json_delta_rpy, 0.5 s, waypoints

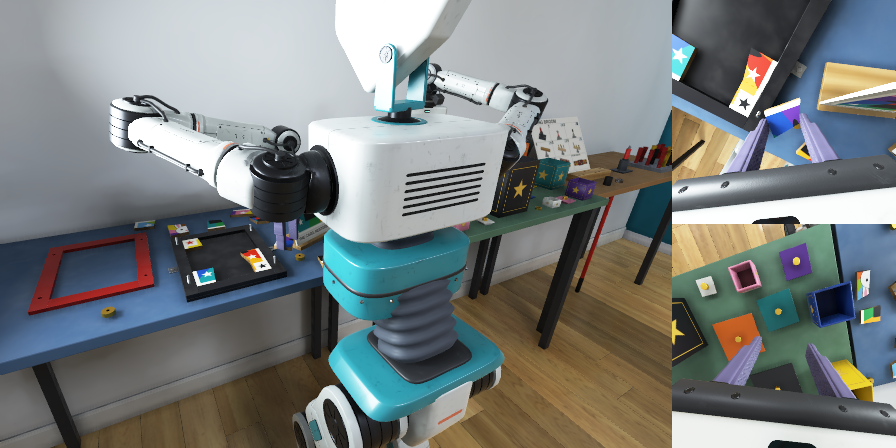R 450 -400 1028, 0 0 -100, 43 90 0, 74. L 328 123 888, 0 0 -100, 62 -78 1, 52. Base. Camera -468 424 1323, 79 -44 -42, -48 -88 3

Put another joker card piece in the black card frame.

{"right": {"position": {"x": 0.1, "y": 0.2, "z": 0.8}, "rotation": {"roll": -0.1, "pitch": 0.0, "yaw": 0.0}}, "left": {"position": {"x": 42.9, "y": 155.2, "z": 0.4}, "rotation": {"roll": 0.4, "pitch": 0.3, "yaw": 30.0}, "grip": 0.36}}
